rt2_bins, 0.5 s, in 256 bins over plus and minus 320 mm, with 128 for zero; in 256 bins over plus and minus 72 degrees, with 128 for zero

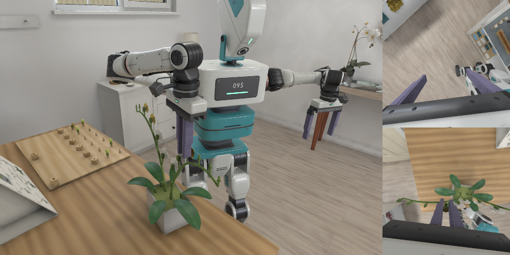R 477 -331 357, -1 -1 -100, -97 -23 2, 16. L 280 359 217, 0 0 -100, 0 -100 0, 128. Base. Camera 1042 -501 713, -86 29 -43, 31 95 2

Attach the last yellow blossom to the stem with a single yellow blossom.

0 128 119 143 127 128 133 224 128 128 128 128 128 128 0 128 128 128
